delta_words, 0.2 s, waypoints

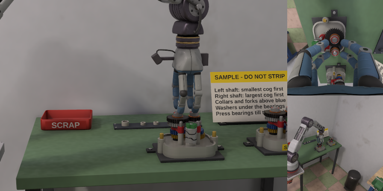R 110 285 1195, 0 100 0, -13 0 99, 28, tips 19 -22 147, 18 22 146, -18 22 146, -18 -21 147. Camera 406, 0 21 98, 100 0 0

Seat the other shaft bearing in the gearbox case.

R up 28 near 2 open 18t500490499i500511500m500511500r500489500
